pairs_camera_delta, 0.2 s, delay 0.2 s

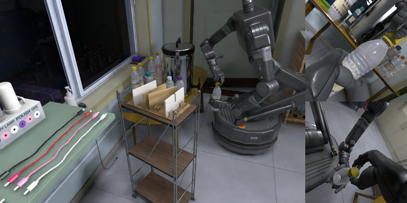R 482 -135 1603, 4 86 51, 45 44 -77, 23, tips 15 28 124, 24 67 125, 6 67 125, -10 42 57, -22 41 52. L 481 -39 1702, -16 -49 86, 99 -9 13, 29, tips 17 -18 125, 24 -72 128, 4 -52 117, -13 -56 119, -28 -88 109. Base. Camera 1278, -6 -86 -51

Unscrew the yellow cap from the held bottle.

R: position x=+1 y=-2 z=-2 rotation rx=-1.4 ry=-20.5 rz=-13.0 grip=-15 thumb thumb_x=+1 thumb_y=+15 thumb_z=-5 index index_x=-1 index_y=-9 index_z=-2 middle middle_x=+0 middle_y=-8 middle_z=-3 ring ring_x=+0 ring_y=+1 ring_z=-1 little little_x=+0 little_y=+1 little_z=-1 | L: position x=+10 y=+0 z=+1 rotation rx=+0.9 ry=+14.2 rz=+8.1 grip=-15 thumb thumb_x=+0 thumb_y=-7 thumb_z=+0 index index_x=+0 index_y=+2 index_z=+0 middle middle_x=+1 middle_y=+3 middle_z=-2 little little_x=+2 little_y=-1 little_z=+0
